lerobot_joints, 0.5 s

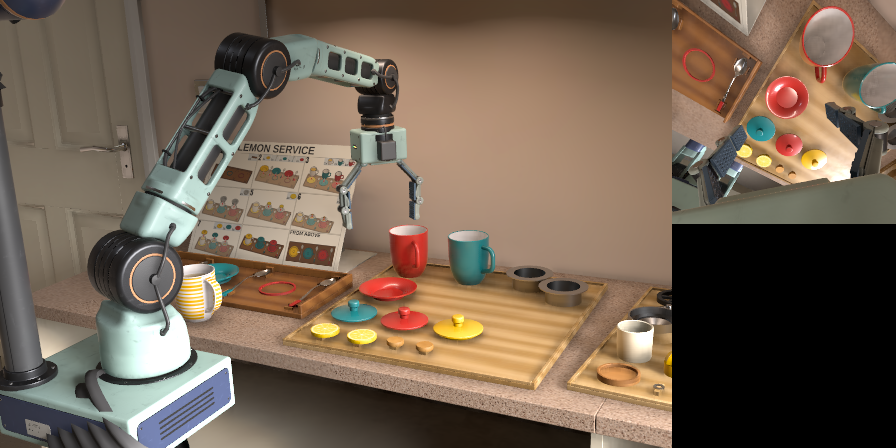R joints 20 37 16 69 -10 76 -54, 602 -102 965, -2 0 -100, 77 -64 -1, 129. Torso joints 259. Base. Camera -829 -866 1411, 82 50 -27, 50 -86 -6
{"j1.pos": 19.6, "j2.pos": 36.8, "j3.pos": 16.3, "j4.pos": 69.5, "j5.pos": -10.1, "j6.pos": 76.0, "j7.pos": -53.9, "grip.pos": 93, "t1.pos": 258.8, "forward.pos": 0.0, "left.pos": 0.0, "turn_left.pos": 0.0}

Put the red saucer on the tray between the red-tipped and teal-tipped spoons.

{"j1.pos": 20.3, "j2.pos": 39.7, "j3.pos": 15.4, "j4.pos": 75.3, "j5.pos": -10.5, "j6.pos": 66.9, "j7.pos": -53.5, "grip.pos": 93, "t1.pos": 258.8, "forward.pos": 0.0, "left.pos": 0.1, "turn_left.pos": 0.0}
